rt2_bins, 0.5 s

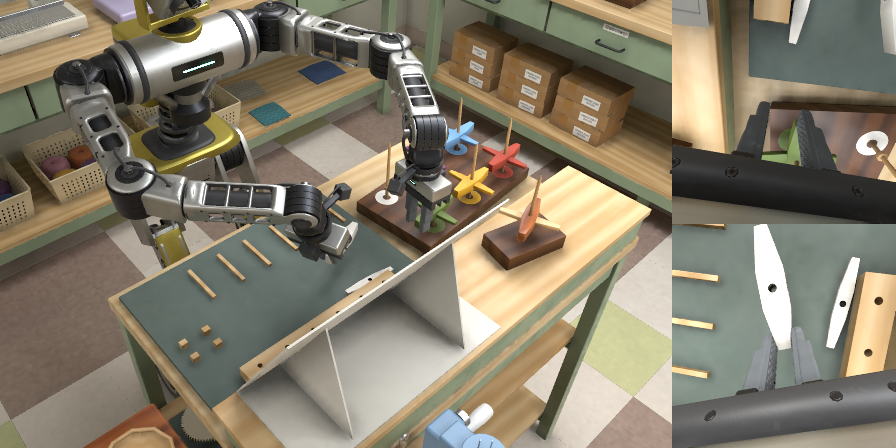R 516 22 75, -16 38 -91, 92 39 0, 16. L 579 197 112, 0 0 -100, -100 6 0, 29. Base. Camera 1229 -530 964, -58 46 -67, 62 78 0

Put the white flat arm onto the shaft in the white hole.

0 110 100 139 128 128 58 255 127 79 95 128 128 128 196 128 128 128
